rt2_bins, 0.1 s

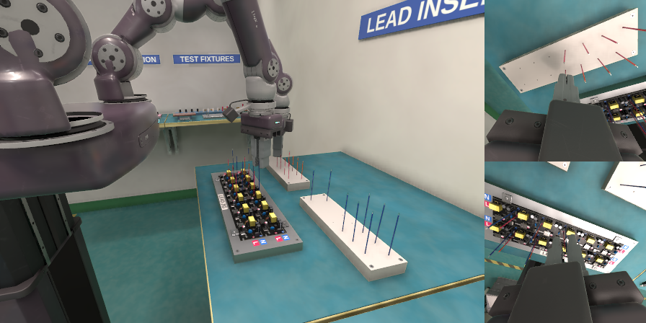R 395 17 117, 0 0 -100, 54 -84 0, 12. L 505 183 78, 0 1 -100, -53 -85 -1, 0. Base. Camera 228 -516 326, 20 92 -35, 97 -22 -2

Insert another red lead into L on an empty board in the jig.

0 128 128 130 128 128 128 222 128 128 130 128 128 128 255 128 128 128
